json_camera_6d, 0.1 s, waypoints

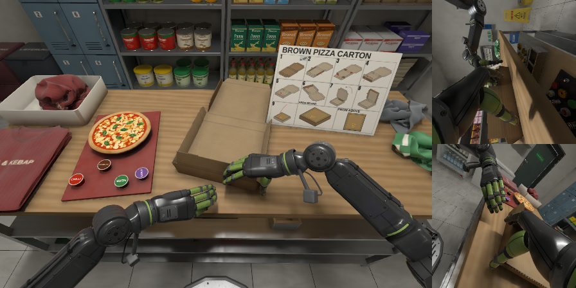R 84 125 585, -29 63 73, -94 -34 -8, 96, tips 15 -12 123, 21 105 124, 4 106 125, -12 105 122, -26 102 104. L -65 152 576, 27 -18 95, -96 -3 27, 96, tips 15 12 123, 21 -106 124, 4 -107 125, -12 -107 122, -28 -105 102. Base. Head 0 49. Camera 577, 0 -66 -75
{"right": {"position": [0.084, 0.125, 0.585], "rotation": [-0.195, 0.703, -0.684, -0.938, -0.336, -0.078], "gripper": 0.096, "thumb": [0.015, -0.012, 0.123], "index": [0.021, 0.105, 0.124], "middle": [0.004, 0.106, 0.125], "ring": [-0.012, 0.105, 0.122], "little": [-0.026, 0.102, 0.104]}, "left": {"position": [-0.065, 0.152, 0.576], "rotation": [0.018, 0.983, 0.185, -0.963, -0.032, 0.266], "gripper": 0.096, "thumb": [0.015, 0.012, 0.123], "index": [0.021, -0.106, 0.124], "middle": [0.004, -0.107, 0.125], "ring": [-0.012, -0.107, 0.122], "little": [-0.028, -0.105, 0.102]}, "base": [0.000, 0.000, 0.000], "head": [-0.002, 0.850]}

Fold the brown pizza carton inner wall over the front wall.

{"right": {"position": [0.086, 0.129, 0.589], "rotation": [-0.203, 0.696, -0.689, -0.941, -0.333, -0.059], "gripper": 0.096, "thumb": [0.015, -0.012, 0.123], "index": [0.021, 0.106, 0.125], "middle": [0.004, 0.106, 0.125], "ring": [-0.018, 0.101, 0.123], "little": [-0.023, 0.102, 0.104]}, "left": {"position": [-0.065, 0.152, 0.576], "rotation": [0.017, 0.983, 0.180, -0.963, -0.033, 0.269], "gripper": 0.096, "thumb": [0.015, 0.012, 0.123], "index": [0.021, -0.106, 0.124], "middle": [0.004, -0.106, 0.126], "ring": [-0.013, -0.107, 0.121], "little": [-0.028, -0.105, 0.102]}, "base": [0.000, 0.000, 0.000], "head": [0.001, 0.848]}
